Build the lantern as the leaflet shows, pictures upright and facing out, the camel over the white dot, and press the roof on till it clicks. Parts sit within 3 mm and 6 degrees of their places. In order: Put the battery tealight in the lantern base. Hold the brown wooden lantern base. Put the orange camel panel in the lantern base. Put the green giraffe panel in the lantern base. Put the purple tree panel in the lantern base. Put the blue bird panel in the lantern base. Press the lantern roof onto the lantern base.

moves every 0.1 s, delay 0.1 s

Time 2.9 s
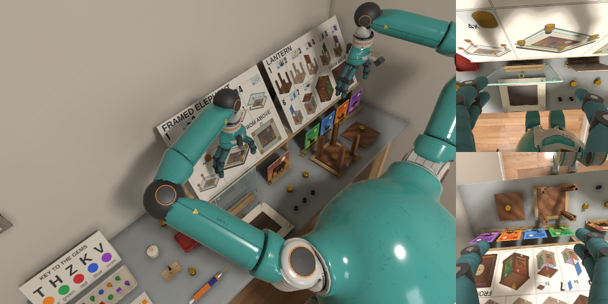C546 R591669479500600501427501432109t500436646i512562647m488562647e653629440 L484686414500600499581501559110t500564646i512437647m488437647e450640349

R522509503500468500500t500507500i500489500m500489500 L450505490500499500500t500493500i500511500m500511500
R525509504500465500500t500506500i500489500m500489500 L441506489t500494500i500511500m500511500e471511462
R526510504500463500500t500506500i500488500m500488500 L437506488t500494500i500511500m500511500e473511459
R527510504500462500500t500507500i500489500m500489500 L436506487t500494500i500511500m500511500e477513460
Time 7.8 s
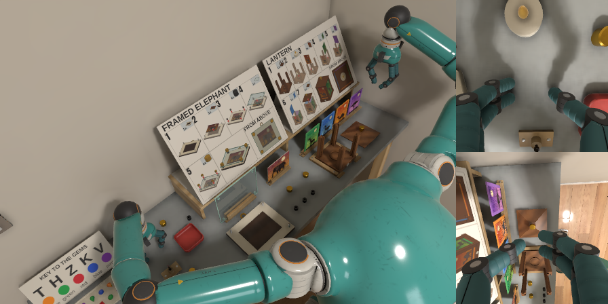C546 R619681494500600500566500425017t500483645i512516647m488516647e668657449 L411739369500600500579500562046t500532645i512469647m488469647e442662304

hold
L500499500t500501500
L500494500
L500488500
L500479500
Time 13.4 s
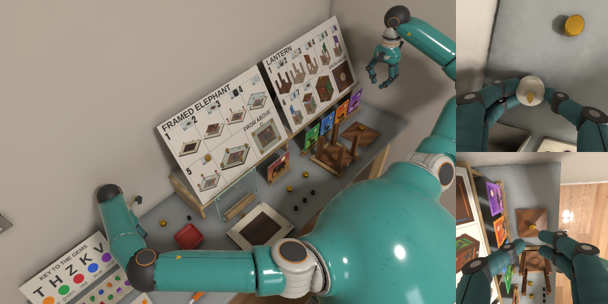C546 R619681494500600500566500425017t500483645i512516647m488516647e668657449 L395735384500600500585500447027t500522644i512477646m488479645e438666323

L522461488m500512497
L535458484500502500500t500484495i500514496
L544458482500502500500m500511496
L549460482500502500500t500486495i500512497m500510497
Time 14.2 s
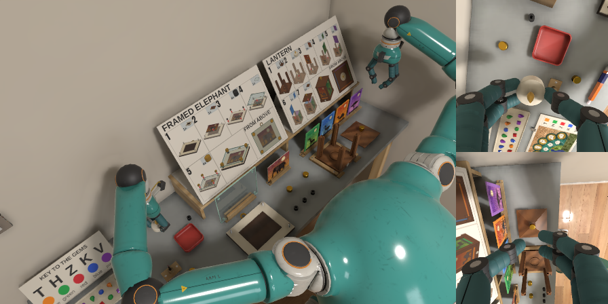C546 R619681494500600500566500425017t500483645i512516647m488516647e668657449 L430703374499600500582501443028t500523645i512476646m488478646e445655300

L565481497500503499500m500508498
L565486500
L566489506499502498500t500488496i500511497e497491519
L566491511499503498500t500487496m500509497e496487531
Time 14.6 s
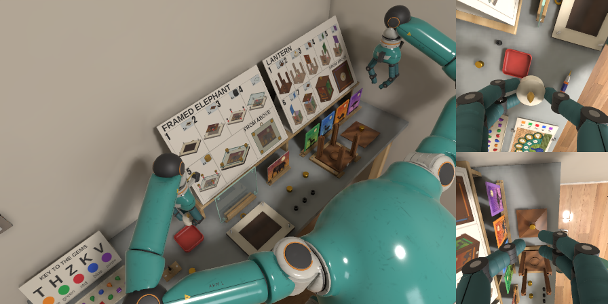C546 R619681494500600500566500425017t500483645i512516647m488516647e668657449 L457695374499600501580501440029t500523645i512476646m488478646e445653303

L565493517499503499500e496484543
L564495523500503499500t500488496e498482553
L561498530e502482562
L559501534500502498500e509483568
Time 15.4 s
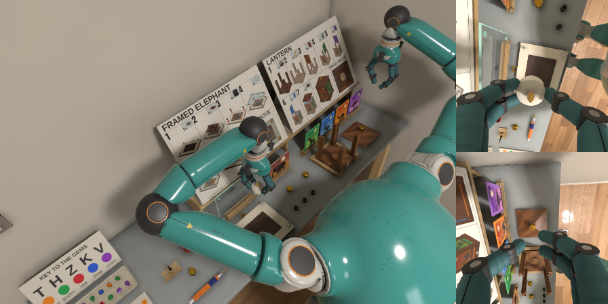C546 R619681494500600500566500425017t500483645i512516647m488516647e668657449 L508693399499600500575500434028t500523645i512477646m488478646e452639355

L554502539500503499500e539493556
L554502540e543495552
L554502541501502499500e547496547
L553501541501503499500
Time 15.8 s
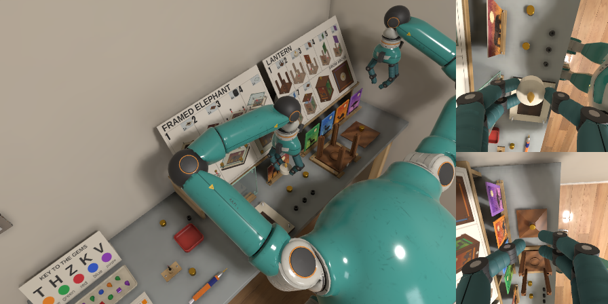C546 R619681494500600500566500425017t500483645i512516647m488516647e668657449 L531694416499600499573500432028t500523645i512477646m488478646e471636378

L552501542
L552501544501502499500
L551501544501503499500e559506529
L550501543501503500500e562507523
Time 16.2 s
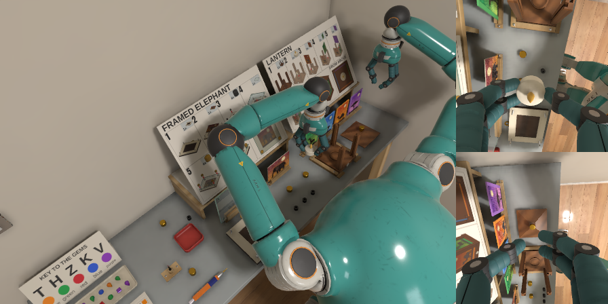C546 R619681494500600500566500425017t500483645i512516647m488516647e668657449 L553694435500600499571499429028t500523645i512477646m488478646e494638394

L547501540501502500500e562510518
L544501538501502499500
L538505534501502499500
L533510530501502500500
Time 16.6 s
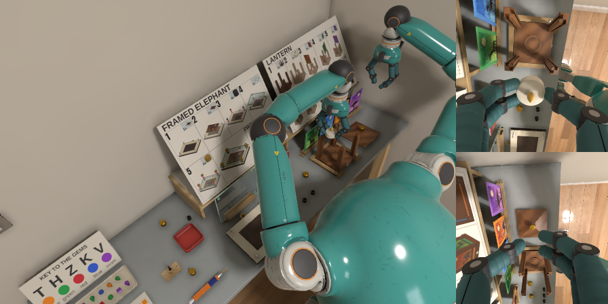C546 R619681494500600500566500425017t500483645i512516647m488516647e668657449 L570695450500600499569499427028t500523645i512477646m488478646e515642400

L523514521501502500500
L511515510
L501511504
hold
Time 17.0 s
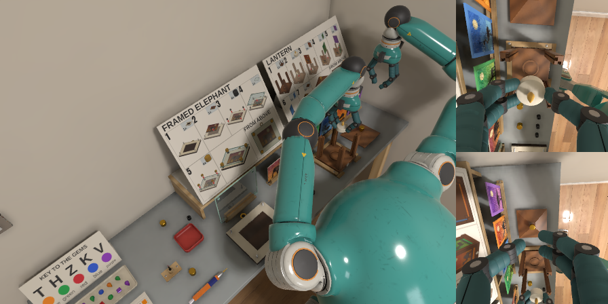C546 R619681494500600500566500425017t500483645i512516647m488516647e668657449 L580701459500600499567500426028t500523645i512477646m488478646e532650402

hold
hold
L499505499
L498512498
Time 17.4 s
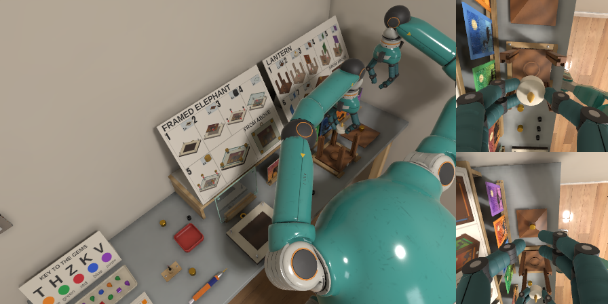C546 R619681494500600500566500425017t500483645i512516647m488516647e668657449 L580701459500600500567500426028t500523645i512477646m488478646e532650402

L498523498500501500500
L498532497
L498537498
L498538499
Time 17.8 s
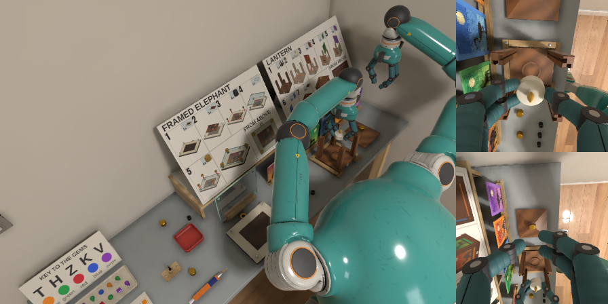C546 R619681494500600500566500425017t500483645i512516647m488516647e668657449 L579711458500600500566500425028t500523645i512477646m488478646e528654404

L500537500
L500535500
L500527500
L500517500
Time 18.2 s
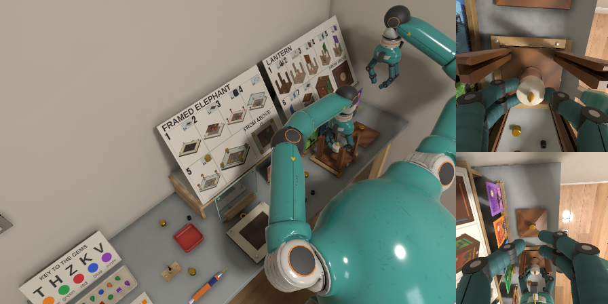C546 R619681494500600500566500425017t500483645i512516647m488516647e668657449 L579726458500600500566500425028t500523645i512477646m488478646e525661406

L500507500
hold
hold
L500502500
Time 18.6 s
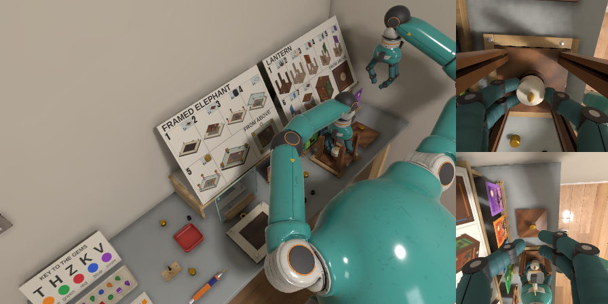C546 R619681494500600500566500425017t500483645i512516647m488516647e668657449 L579731458500600500566500425028t500523645i512477646m488478646e525664406

L500503499
L500504499
L500505500
L500505500
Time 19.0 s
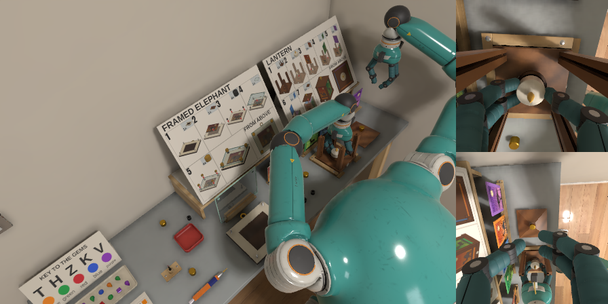C546 R619681494500600500566500425017t500483645i512516647m488516647e668657449 L579732457500600500566500425028t500523645i512477646m488478646e525664406

L500504500t500491497i500508498m500506498
L500503500t500497499i500503499m500502499
Lt500501500i500499500m500499500
Lt500502500i500497500m500498500
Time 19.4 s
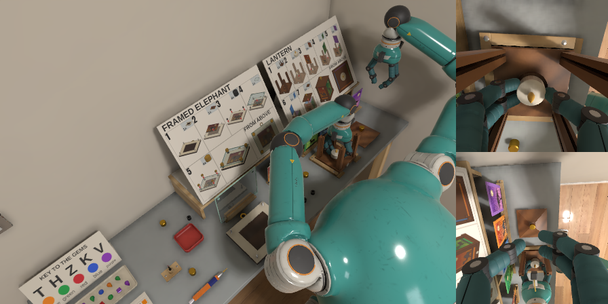C546 R619681494500600500566500425017t500483645i512516647m488516647e668657449 L579734457500600500566500425030t500525645i512477646m488478646e525665406

Lt500503500i500496501m500496501
Lt500503500i500494501m500495501
Lt500505500i500492501m500492501
Li500491501m500490501
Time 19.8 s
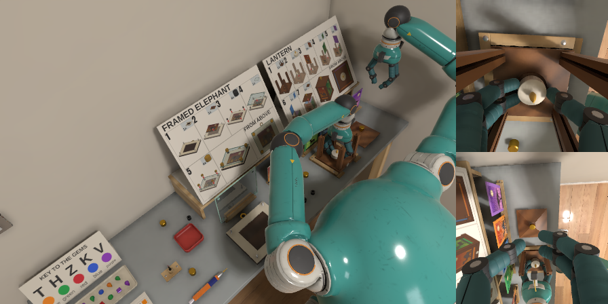C546 R619681494500600500566500425017t500483645i512516647m488516647e668657449 L579734457500600500566500425035t500528645i512475646m488477646e525665406

Li500495500m500489501
R499500501 L500500500i500499500m500493501
R495502503 L500494500i500501500m500499500
R490506506 L500488500m500502500
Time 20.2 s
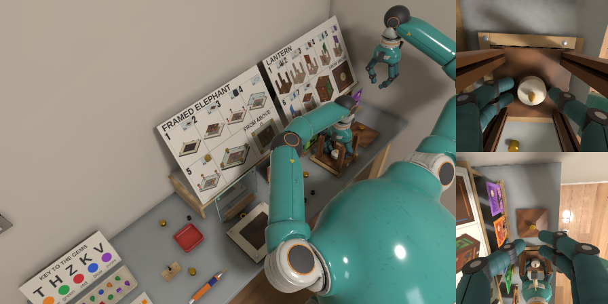C546 R618681494499600500566500425017t500483645i512516647m488516647e668657449 L579734457500600500566500425047t500531645i512468646m488467647e525665407

R480511512 L500478500
R469516518 L500468500
R460523523 L500457500
R457529524 L500448500
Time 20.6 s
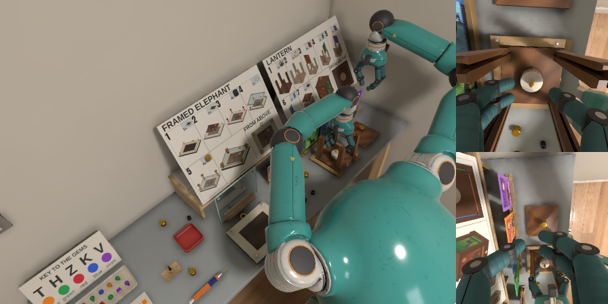C546 R606689501500600500566500425017t500483645i512516647m488516647e659649452 L579720457500600500566500425045t500531645i512469646m488469647e525658405

R466534519 L500442500
R479536513 L499439498
R491528506 L496440495
R497518502 L490445491e499470488
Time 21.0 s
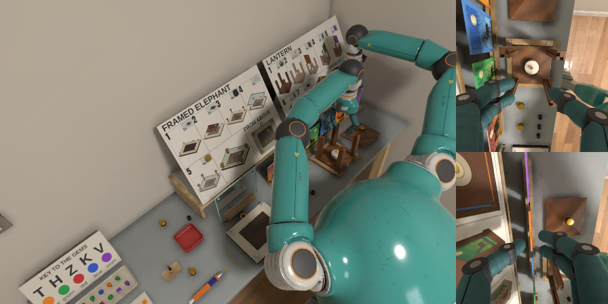C546 R595703507500600500566499425017t500483645i512516647m488516647e650646456 L578694457500600500566500425045t500531645i512469646m488469647e529646401

R498508500 L479464482e473472490
R499503500500500501500 L469483474
L461495469
L456498464
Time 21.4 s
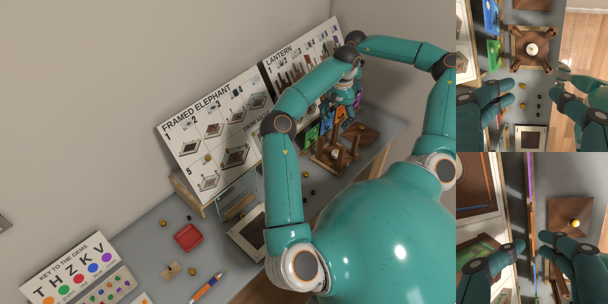C546 R595705507499600500566500425017t500483645i512516647m488516647e650647456 L566684447500600500566500425045t500531645i512469646m488469647e511636397

L453500461
L451501459
L452501460e443495473
L452501460e447496469
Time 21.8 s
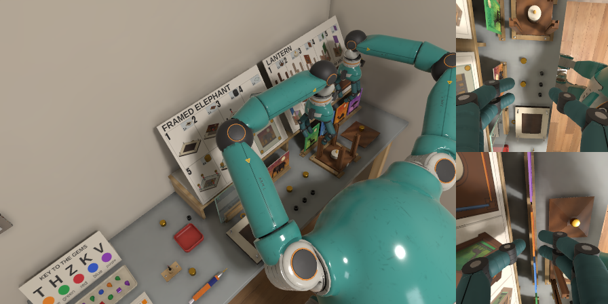C546 R595705507499600500566500425017t500483645i512516647m488516647e650647456 L546683429500600501566500425045t500531645i512469646m488469647e485633386

L452502460e450500466
L453502461
L456501464
L463501470500500501500
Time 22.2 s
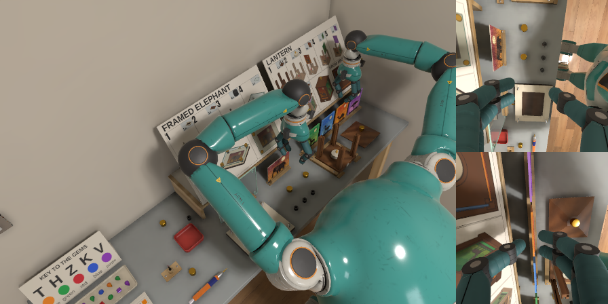C546 R595705507499600500566500425017t500483645i512516647m488516647e650647456 L529684414501600500566500425045t500531645i512469646m488469647e469634374

L472501477
L482500485e486501481
L490501491e493499488
hold
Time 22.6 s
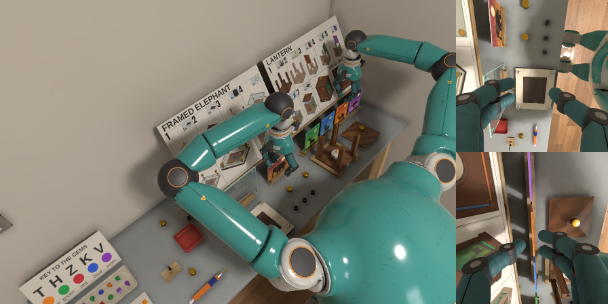C546 R595705507499600500566500425017t500483645i512516647m488516647e650647456 L519684405500600501566501425045t500531645i512469646m488469647e458636362

hold
hold
hold
R500506499
